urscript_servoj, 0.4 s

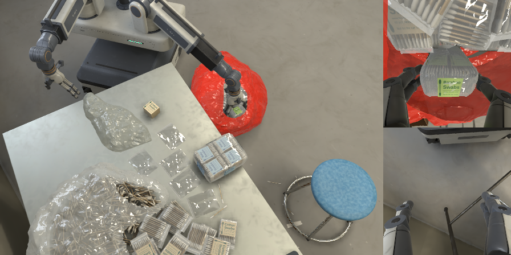R joints -5 91 13 0 -91 -85, 482 -131 384, 0 0 -100, 0 100 0, 126, tips 0 -75 146, 12 74 147, -12 74 147. L joints 73 63 116 7 -49 -121, 226 682 146, 16 22 -96, -72 70 4, 90, tips 0 57 145, 12 -50 147, -12 -50 146. Torso joints 112. Camera 1152 691 1597, -47 -13 -88, -27 96 0
servoj([-0.0901, 1.5861, 0.013, -0.0007, -1.5870, -1.4811]) # right
rq_move(0) # right
set_thumb([0.000, -0.075, 0.146]) # right
set_index([0.012, 0.074, 0.147]) # right
set_middle([-0.012, 0.074, 0.147]) # right
servoj([1.2788, 1.1064, 0.116, 0.1157, -0.8521, -2.1201]) # left
rq_move(73) # left
set_thumb([0.000, 0.057, 0.145]) # left
set_index([0.012, -0.050, 0.147]) # left
set_middle([-0.012, -0.050, 0.146]) # left
set_torso([0.112])

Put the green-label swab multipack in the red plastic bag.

servoj([1.2773, 1.0964, 0.122, 0.1094, -0.8556, -2.1148]) # left
rq_move(103) # left
set_thumb([0.000, 0.050, 0.146]) # left
set_index([0.012, -0.044, 0.147]) # left
set_middle([-0.012, -0.042, 0.146]) # left
